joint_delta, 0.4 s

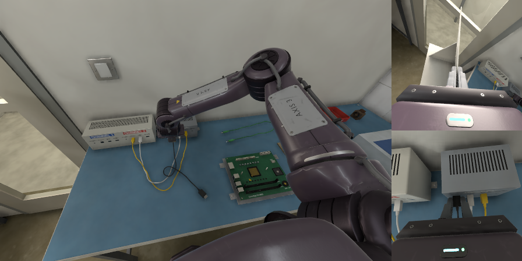R joints 104 21 -125 91 -55 -23 -7, 618 -134 62, 56 -14 -82, -25 -97 -1, 19. L joints 88 110 -54 101 -72 14 -66, 436 571 379, 78 -3 -63, 25 -91 34, 3. Torso joints 736. Base. Head -25 46. Camera 124 -30 598, 63 -30 -72, -42 -91 0

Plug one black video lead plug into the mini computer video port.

R502504501520495481515481 L503506499503501504500497 B501500500
